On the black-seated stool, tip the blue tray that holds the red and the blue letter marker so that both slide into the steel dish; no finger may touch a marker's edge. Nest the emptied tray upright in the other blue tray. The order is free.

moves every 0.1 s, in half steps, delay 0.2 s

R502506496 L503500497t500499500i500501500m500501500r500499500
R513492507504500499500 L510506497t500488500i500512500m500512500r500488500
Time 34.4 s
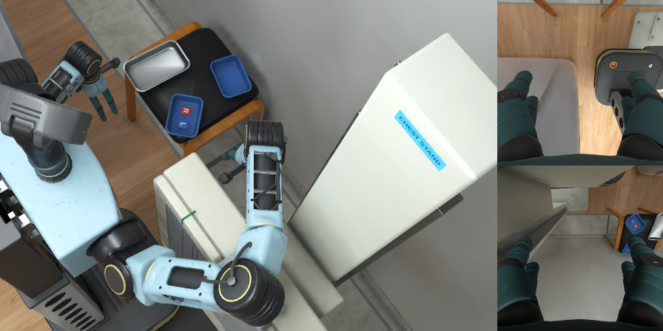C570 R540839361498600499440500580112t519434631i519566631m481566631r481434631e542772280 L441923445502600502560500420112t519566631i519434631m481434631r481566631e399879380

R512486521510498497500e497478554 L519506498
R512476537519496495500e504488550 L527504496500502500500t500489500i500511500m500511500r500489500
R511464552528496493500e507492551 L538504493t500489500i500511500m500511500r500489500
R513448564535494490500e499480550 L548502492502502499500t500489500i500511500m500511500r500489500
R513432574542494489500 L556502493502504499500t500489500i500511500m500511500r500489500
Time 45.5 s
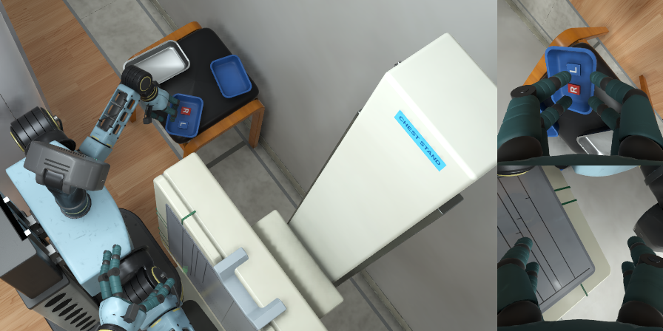C570 R484826306525534591421453540112t519434631i519566631m481566631r481434631e528867240 L489978456538593494409538514021t519519631i519482631m481482631r481519631e435942391

L501568502
L502556499
L502544499
hold
L502516499
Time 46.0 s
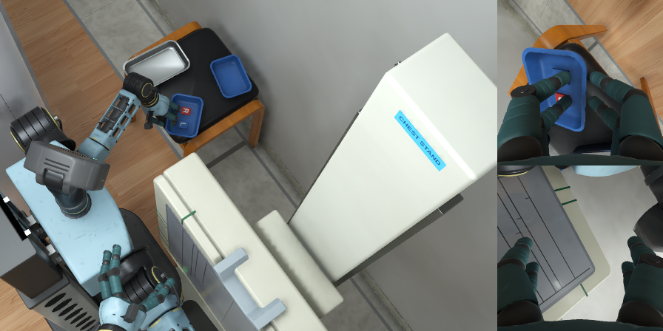C570 R484826306525534591421453540112t519434631i519566631m481566631r481434631e528867240 L489991457537593494408538514021t519519631i519482631m481482631r481519631e434942392

hold
L502506496500500503500
hold
L503504497
Lt500495500i500505500m500505500r500495500
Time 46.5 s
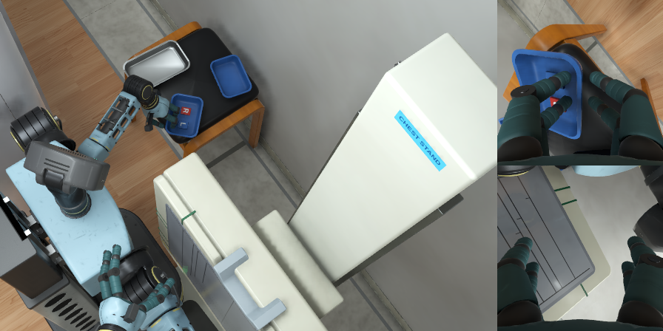C570 R484826306525534591421453540112t519434631i519566631m481566631r481434631e528867240 L489994457537593495408537514021t519519631i519482631m481482631r481519631e433943392

hold
L502504499t500495500i500505500m500505500r500495500
Lt500495500i500505500m500505500r500495500
Lt500495500i500505500m500505500r500495500
Lt500495500i500505500m500505500r500495500
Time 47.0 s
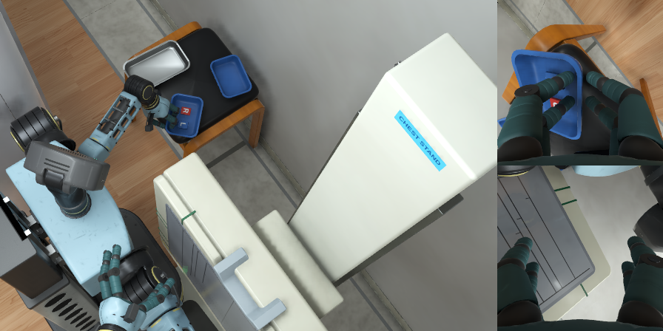C570 R484826306525534591421453540112t519434631i519566631m481566631r481434631e528867240 L489994457536593495408537514012t519514631i519486631m481486631r481515631e433942392

Lt500495500i500505500m500505500r500495500
Lt500495500i500505500m500505500r500495500
Lt500499500i500501500m500501500r500497500
Lt500493496i500512494m500512494r500489494
Lt500485492i500524486m500524486r500478487
Lt500480488i500530479m500530479r500471480
Li500529480m500529480r500473482
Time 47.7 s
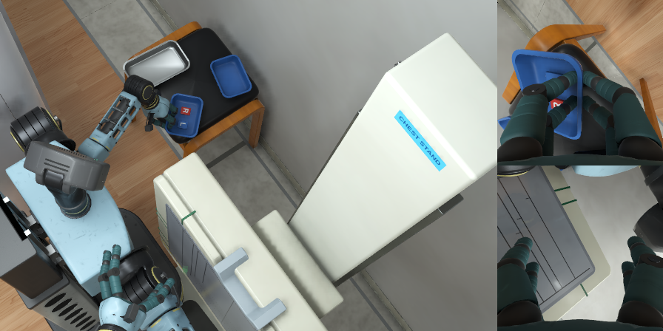C570 R484826306525534591421453540112t519434631i519566631m481566631r481434631e528867240 L489994457536593495408537514000t519507631i519492631m481492632r481507631e433943392

L502502499500500500500t500482490i500529481m500529481e464506532
L503502500e430506554
Le405502576
L502504499e395494590
Le393484596
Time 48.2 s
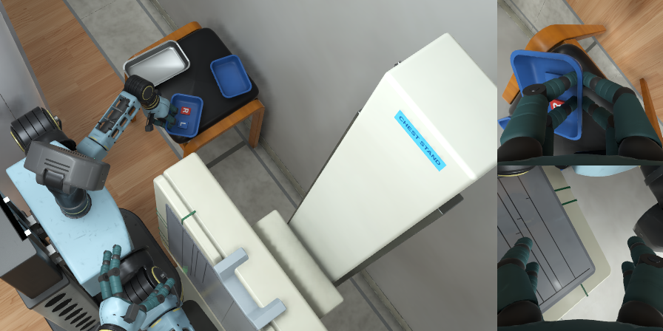C570 R484826306525534591421453540112t519434631i519566631m481566631r481434631e528867240 L489994457536593495408537514000t519506630i519493631m481493631r481506630e430943394

Le398472603
Le405460605
R504506502 L503500503499500498500
hold
L499502498499500498500
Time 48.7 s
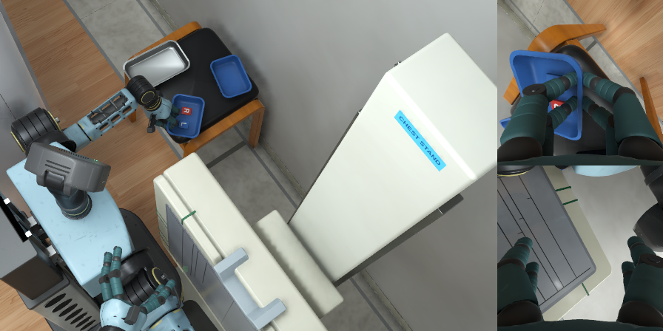C570 R484826305525534591421453540112t519434631i519566631m481566631r481434631e528867240 L491993456536593496408536515000t519506630i519493631m481493631r481506630e417942406

hold
hold
L505496493500496500500
L510486490500490500500
L516474487500480500500
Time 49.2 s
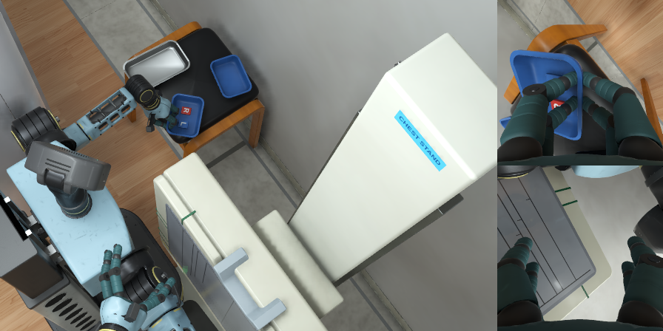C570 R484827306525534591421453540112t519434631i519566631m481566631r481434631e528868240 L490993457537593495408537514000t519506630i519493631m481493631r481506630e417942405

L518466488498470501500
L521460491497462500500
L519458495499458498500
R505500496 L516462497499460498500
L512470498500468500500
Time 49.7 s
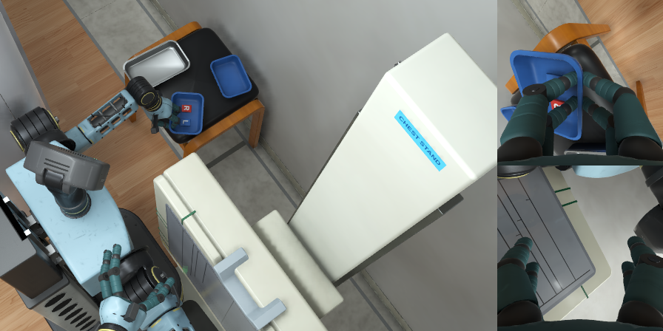C570 R484827306525534591421453540112t519434631i519566631m481566631r481434631e528868240 L492988455537593500407537501000t519506630i519493631m481493631r481506630e418943402

L509484498500480500500
hold
L504500499
hold
hold
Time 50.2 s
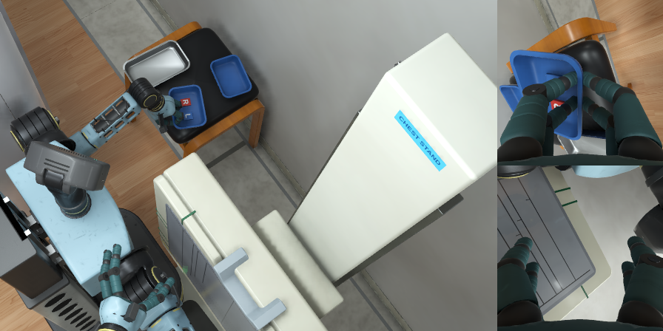C570 R484827306525534591421453540112t519434631i519566631m481566631r481434631e528868240 L494982455537593508409538482000t519506630i519493631m481493631r481506630e421943399

hold
L503496503494496499500
L501488507489492499500
L501476517482484497500
L500466523475478494500
L500460528468474492500
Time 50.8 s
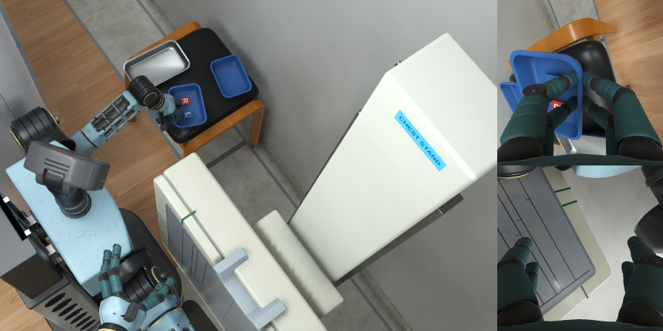C570 R484827306525534591421453540112t519434631i519566631m481566631r481434631e528868240 L494980456538592506410538478000t519506630i519493631m481493631r481506630e422943399

L499458531466472489500
L499462534464470488500
L499466534466470486500
L496472534466470484500
L498474532468470482500
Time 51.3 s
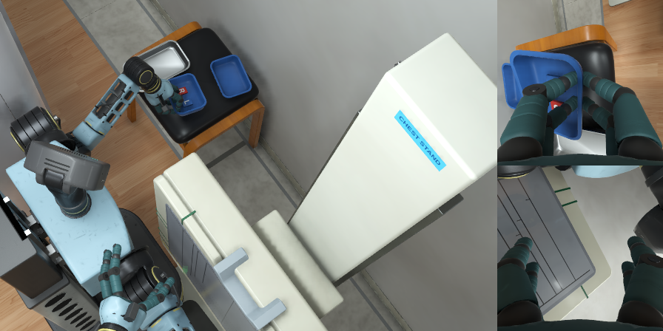C570 R484827306525534591421453540112t519434631i519566631m481566631r481434631e528868240 L493972462544590493419536454000t519506630i519493631m481493631r481506630e428942403

L498478532468470482500
L498482532469470481500
L498484532469470481500
L498486532471470480500
L497488531471470477500t500483491i500529480
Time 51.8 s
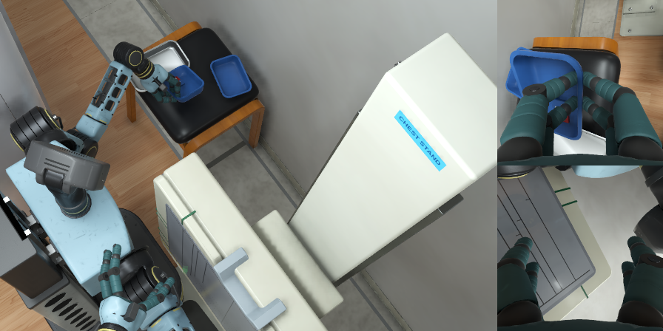C570 R484827306525534591421453540112t519434631i519566631m481566631r481434631e528868240 L493967468557580484436533431000t519506630i519493631m481493631r481506630e433941407

L497488531473470476500
L497490531474470474500e512492521
L497492531476470473500
L497496531477472472500
L497498528479472473500
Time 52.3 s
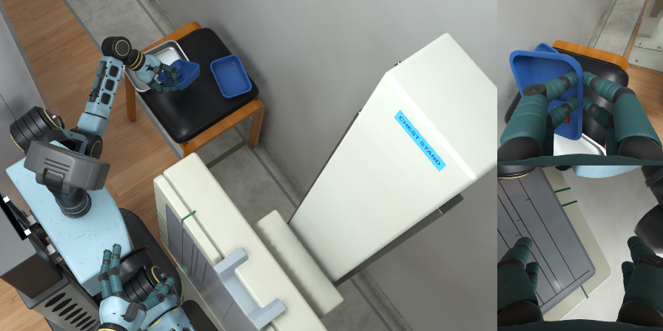C570 R484827306525534591421453540112t519434631i519566631m481566631r481434631e528868240 L492963475573566483457526414000t519506630i519493631m481493631r481506630e437940408

L498500522482476478500
L498500517486482483500
hold
L503504503496494495500
hold
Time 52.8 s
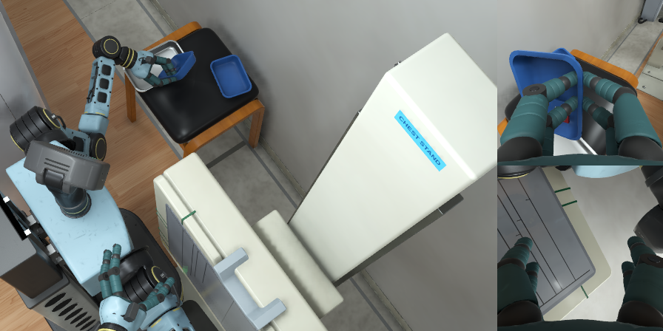C570 R484827306525534591421453540112t519434631i519566631m481566631r481434631e528868240 L491962481585551489476520405000t519506630i519493631m481493631r481506630e440939407

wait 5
L500502497
hold
hold
hold
L501506502497498497500
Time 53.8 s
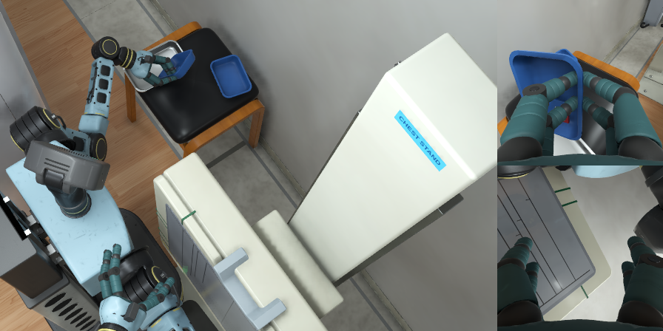C570 R484827306525534591421453540112t519434631i519566631m481566631r481434631e528868240 L491962481586550490478520404000t519506630i519493631m481493631r481506630e440939407

L502510506494494492500
L501514514490488485500
L499518521487482477500
L497522525485478471500
L496524527482478465500
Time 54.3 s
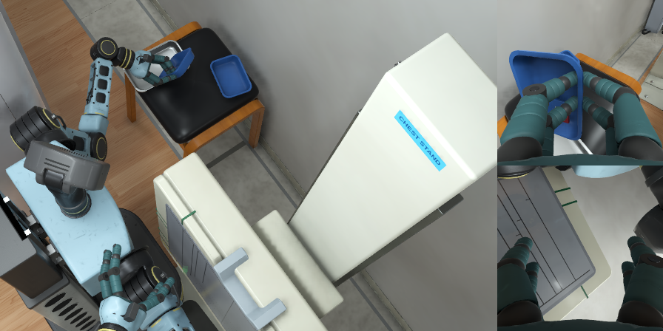C570 R484827306525534591421453540112t519434631i519566631m481566631r481434631e528868240 L491963483589544492483517403000t519506630i519493631m481493631r481506630e440939407

L490522526483480463500
L483520524481484461500
L477516519483490460500
L472510513483494457500
L469506509485498458500
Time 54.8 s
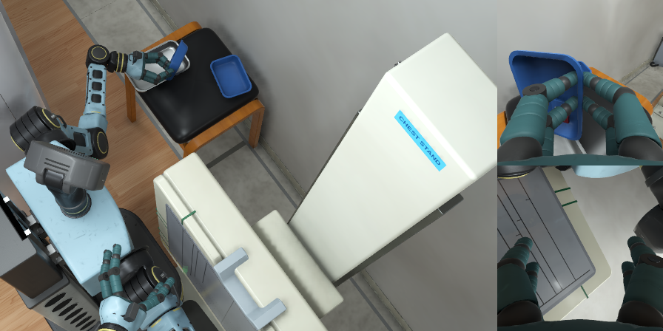C570 R484827306525534591421453540112t519434631i519566631m481566631r481434631e528868240 L489966488598521500499507400000t519506630i519493631m481493631r481506630e441938409

L468504508486500460500
L474502506489500468500
L481500502491500476500
L489500499494500487500
hold
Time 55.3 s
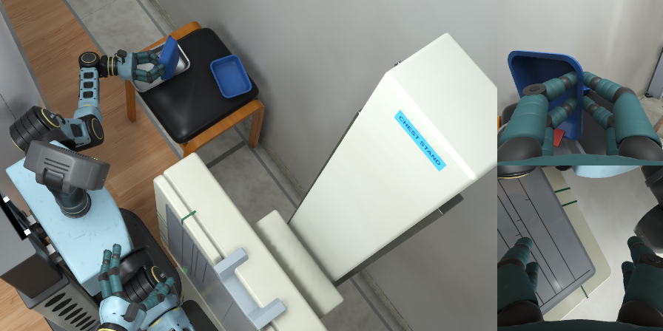C570 R484827306525534591421453540112t519434631i519566631m481566631r481434631e528868240 L483967491600493501501498400000t519506630i519493631m481493631r481506630e437937417

hold
hold
hold
Li500530479m500529480r500474483
hold
L503498495500500500500
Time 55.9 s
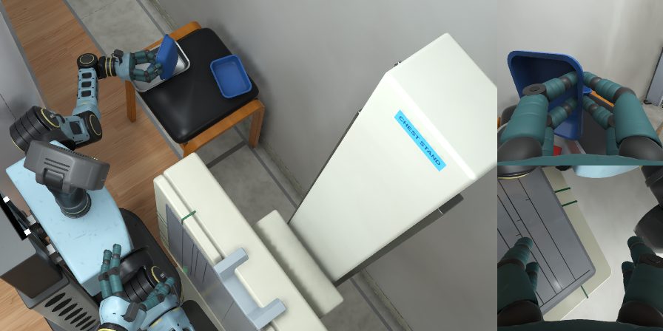C570 R484827306525534591421453540112t519434631i519566631m481566631r481434631e528868240 L481966491599489501501496400000t519506630i519493631m481493631r481506630e436936420

hold
hold
L506496495502502506500
L513492494504506512500
L523488494509512521500
L533484494511516530500
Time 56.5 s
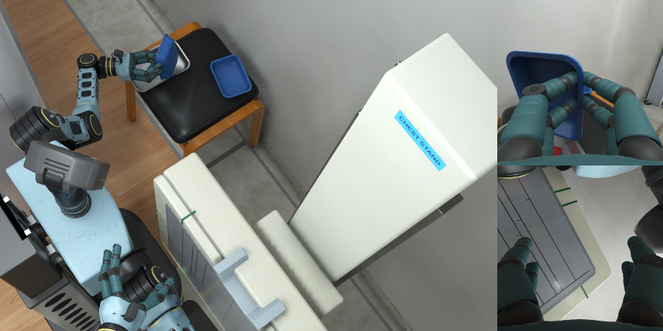C570 R484827306525534591421453540112t519434631i519566631m481566631r481434631e528868240 L482966492599489501501496400000t519506630i519493630m481493630r481506630e436936420

L540484496515520534500
L545484495517522537500
L547486495520522541500
L547490495521522542500
L547494495523522541500
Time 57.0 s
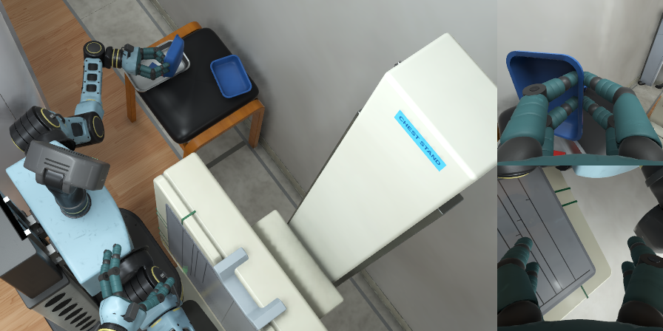C570 R484827306525534591421453540112t519434631i519566631m481566631r481434631e528868240 L488964491599508490490503401000t519506630i519493630m481493630r481506630e438936420

L547498495524522540500
L550500496526522538500
L549502497526522538500
L549504494527524537500
L549506494529524536500
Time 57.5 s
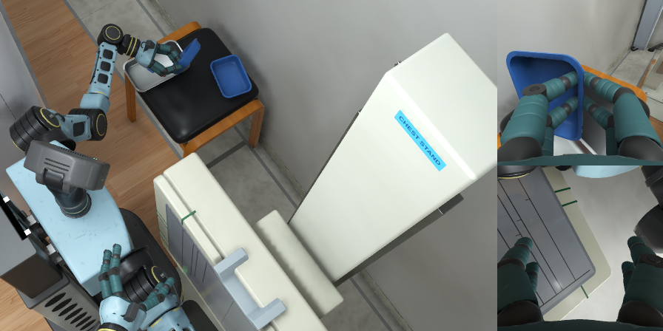C570 R484827306525534591421453540112t519434631i519566631m481566631r481434631e528868240 L497963491591536479473513404000t519506630i519493630m481493630r481506630e440933423

L549508494530524535500
L549510494530522535500
L549514494532522533500
L549516494533522532500
L549518494535522531500
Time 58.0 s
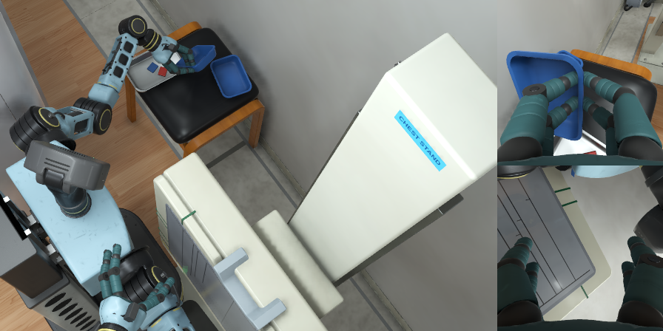C570 R484827306525534591421453540112t519434631i519566631m481566631r481434631e528868240 L506964490575561476454521414000t519506630i519493630m481493630r481506630e443929428

L549520494535522531500
L549524494535522528500
L549528494535522528500
L549532494537522527500
L549536494538522526500
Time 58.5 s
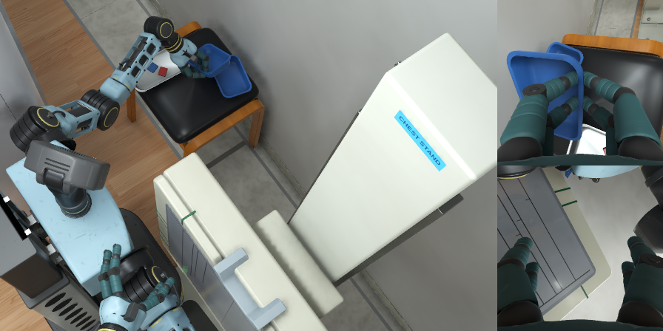C570 R484827306525534591421453540112t519434631i519566631m481566631r481434631e528868240 L515968490556581482437528428000t519506630i519493630m481493630r481506630e449925431

L549538491540524524500
L549540491540524521500
L548540492539522520500
L545540492538520518500
L538532493531516513500
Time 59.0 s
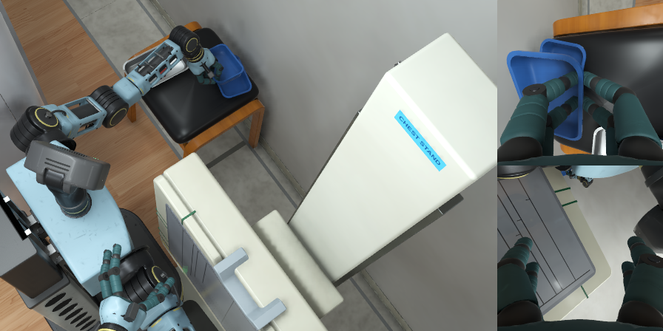C570 R484827306525534591421453540112t519434631i519566631m481566631r481434631e528868240 L524975489539592497421532447000t519506630i519493630m481493630r481506630e455920431

L529526495523512510500
L519516498515508506500
hold
hold
hold
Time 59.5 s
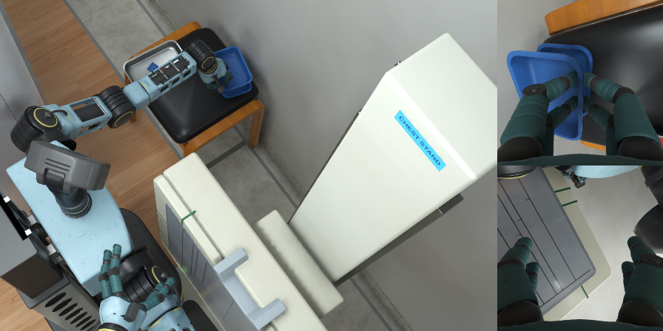C570 R484827306525534591421453540112t519434631i519566631m481566631r481434631e528868240 L531980489531594512413533463000t519506630i519493630m481493630r481506630e460917429

hold
hold
hold
L503508497
hold
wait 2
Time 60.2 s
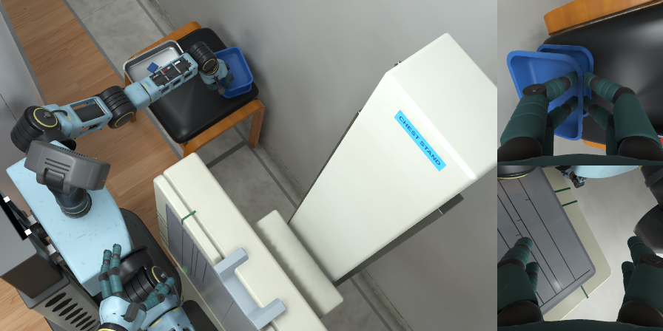C570 R484827306525534591421453540112t519434631i519566631m481566631r481434631e528868240 L531981488531594513413533464000t519506630i519493630m481493630r481506630e461917429

hold
L504512499498498501500
L503520497
L503532497498498501500
L503540497498498501500
L503540497
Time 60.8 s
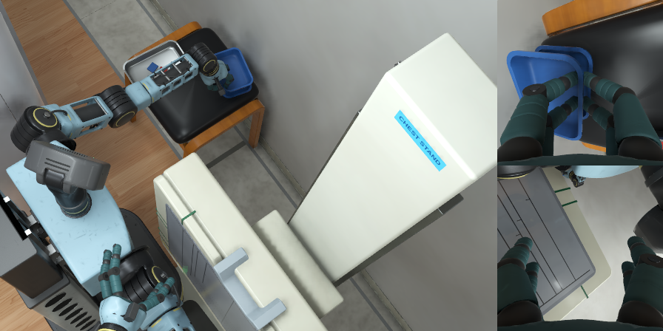C570 R484827306525534591421453540112t519434631i519566631m481566631r481434631e528868240 L531983488530594513413533463000t519506630i519493630m481493630r481506630e461917429

L502534499
L502522499
hold
hold
hold
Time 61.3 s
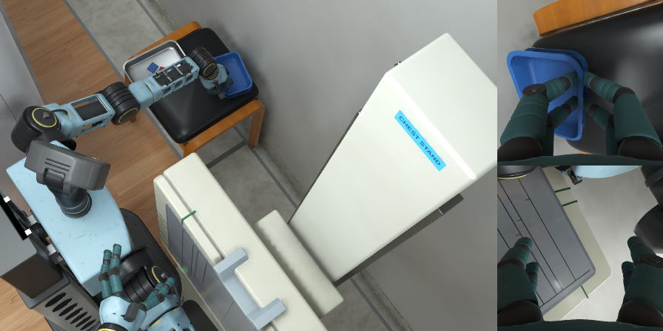C570 R484827306525534591421453540112t519434631i519566631m481566631r481434631e528868240 L531989488530595513413533462000t519506630i519493630m481493630r481506630e463913430

hold
Lt500491496i500516491m500516492r500486493
L503504500t500501500i500501500m500499500r500499500
Lt500502500i500498500m500498500r500502500
Lt500504500i500496500m500496500r500504500
Lt500510500i500490500m500491500r500511500
Lt500511500i500490500m500490500r500511500
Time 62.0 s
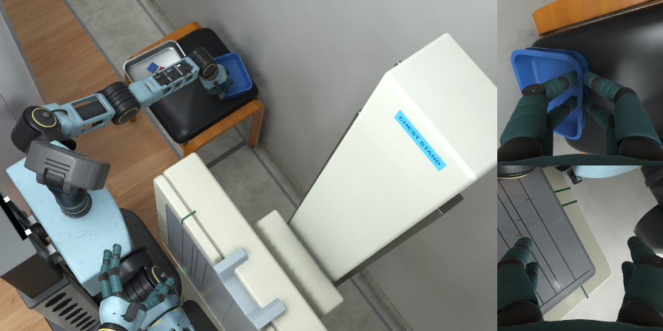C570 R484827306525534591421453540112t519434631i519566631m481566631r481434631e528868240 L531989488530595513413533462001t519508631i519491631m481491631r481508631e464913430

Lt500507500m500493500r500507500
Lr500503500
L503496497i500499500
L503482497
L500460497
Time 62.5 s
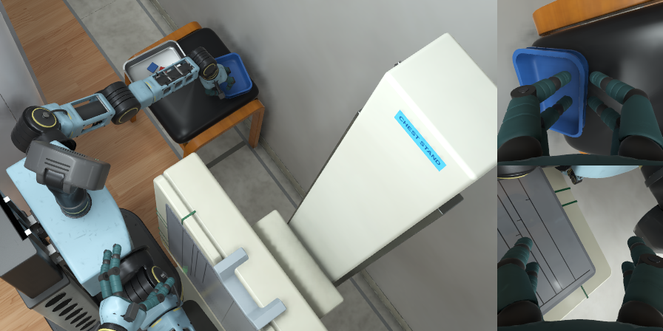C570 R484827306525534591421453540112t519434631i519566631m481566631r481434631e528868240 L531989488530595513413533462022t519519631i519481631m481482631r481518631e464913430

L492434493
L479414483e447558486
L465400469
L457402463
L457416465
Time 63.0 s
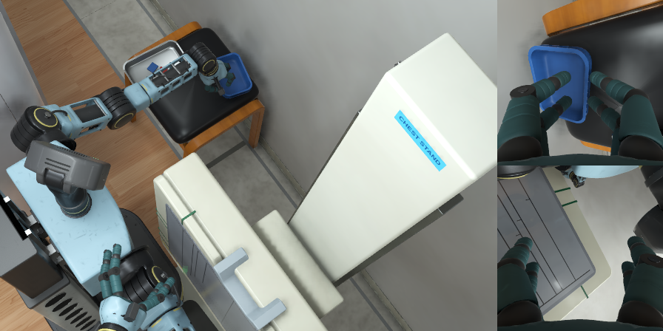C570 R484827306525534591421453540112t519434631i519566631m481566631r481434631e528868240 L530979487530594513413533462022t519519631i519481631m481481631r481519631e459919428

L469440474
L482468484
hold
hold
hold
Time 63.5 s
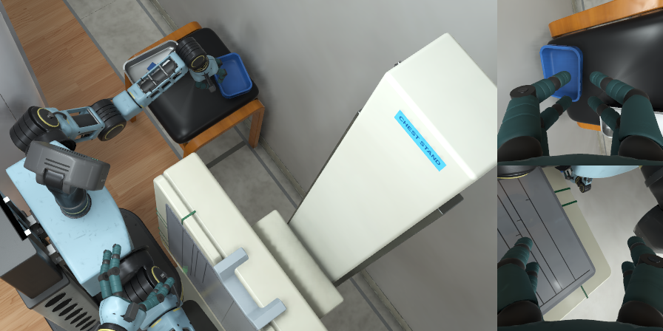C570 R484827306525534591421453540112t519434631i519566631m481566631r481434631e528868240 L523963482531594513414533462022t519519631i519481631m481481631r481519631e453927424

hold
hold
hold
hold
hold
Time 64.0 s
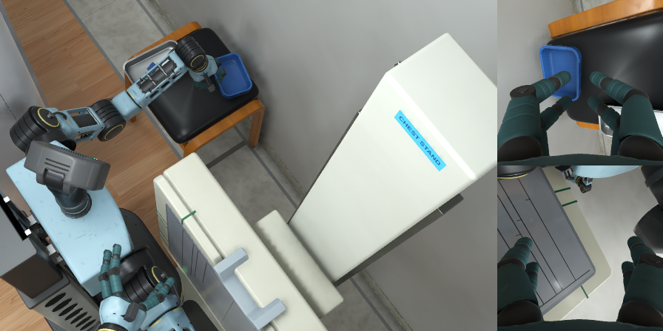C570 R484827306525534591421453540112t519434631i519566631m481566631r481434631e528868240 L522963481530595513413533462022t519519631i519481631m481481631r481519631e453927424

hold
hold
hold
hold
hold
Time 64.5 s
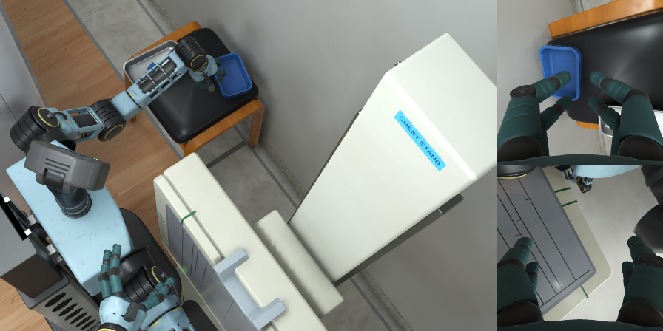C570 R484827306525534591421453540112t519434631i519566631m481566631r481434631e528868240 L522963481530595513413533462022t519519631i519481631m481481631r481519631e453927424

done
